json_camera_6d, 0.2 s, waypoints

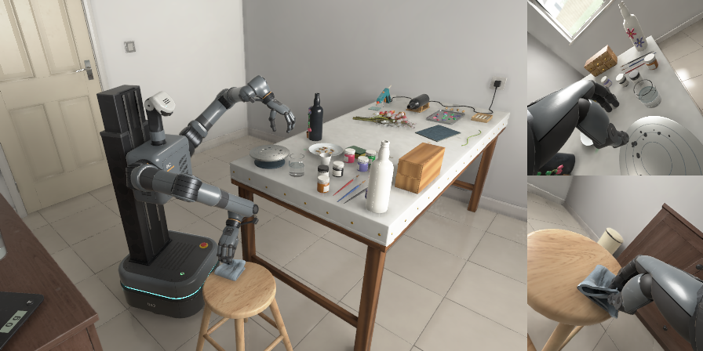R -141 355 1474, -5 97 23, -33 20 -92, 2, tips 17 38 123, 24 57 125, 6 56 125, -14 59 123. L 81 -212 1596, 8 90 44, -92 -9 37, 52, tips 17 -13 124, 27 -81 125, 6 -81 124, -16 -82 121. Camera 1458, -2 -90 -45
{"right": {"position": [-0.141, 0.355, 1.474], "rotation": [0.944, 0.121, -0.308, -0.327, 0.200, -0.924], "gripper": 0.002, "thumb": [0.017, 0.038, 0.123], "index": [0.024, 0.057, 0.125], "middle": [0.006, 0.056, 0.125], "ring": [-0.014, 0.059, 0.123]}, "left": {"position": [0.081, -0.212, 1.596], "rotation": [-0.372, 0.435, -0.820, -0.924, -0.094, 0.369], "gripper": 0.052, "thumb": [0.017, -0.013, 0.124], "index": [0.027, -0.081, 0.125], "middle": [0.006, -0.081, 0.124], "ring": [-0.016, -0.082, 0.121]}}

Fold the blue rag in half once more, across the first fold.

{"right": {"position": [-0.140, 0.353, 1.477], "rotation": [0.944, 0.121, -0.308, -0.328, 0.202, -0.923], "gripper": 0.043, "thumb": [0.017, 0.014, 0.124], "index": [0.026, 0.077, 0.125], "middle": [0.006, 0.075, 0.124], "ring": [-0.015, 0.073, 0.121]}, "left": {"position": [0.081, -0.212, 1.596], "rotation": [-0.380, 0.435, -0.816, -0.922, -0.102, 0.374], "gripper": 0.053, "thumb": [0.017, -0.012, 0.124], "index": [0.026, -0.082, 0.125], "middle": [0.006, -0.081, 0.125], "ring": [-0.015, -0.082, 0.121]}}
